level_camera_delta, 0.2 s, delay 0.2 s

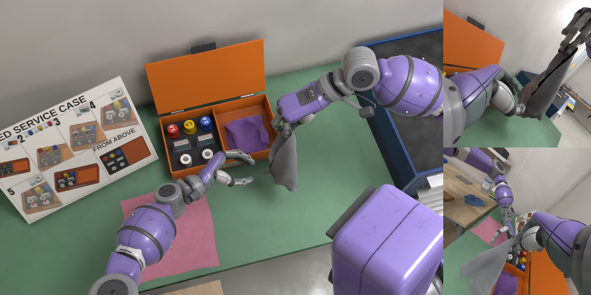R 125 949 473, -20 98 -5, -94 -20 -26, 0, tips 13 42 126, 25 49 125, 7 53 126, -10 43 56. L 42 1104 434, 93 37 -3, -7 9 -99, 30, tips 15 -25 124, 21 -69 125, 4 -69 125, -12 -70 121. Base. Camera 1300, -2 91 41, 100 3 0

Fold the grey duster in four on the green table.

R502500494500486500500t504521492i497492497m499491496r500500500 L500499504498506499501t500500500i500500500m500500500r500500500 B500500500
